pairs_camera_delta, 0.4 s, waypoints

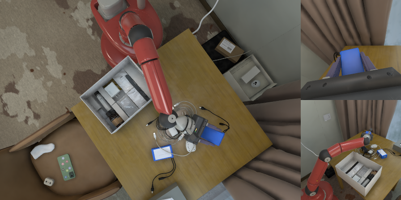R 271 155 916, 89 37 25, -40 91 7, 56. Camera 1050, 1 -7 -100

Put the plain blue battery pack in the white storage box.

position x=+1 y=-1 z=+0 grip=-10
